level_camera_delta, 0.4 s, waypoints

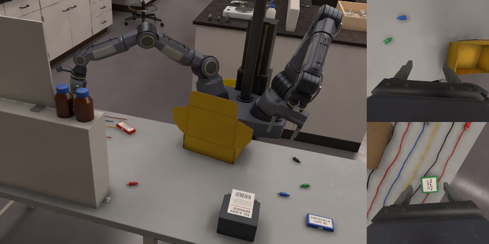R -491 829 1481, -29 95 -9, -30 0 96, 81. L 414 731 1115, -24 97 -3, -87 -20 45, 80. Base. Camera 893, 3 53 85, 100 -5 0

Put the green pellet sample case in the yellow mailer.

R498542500500500501495 L500500500 B500500500
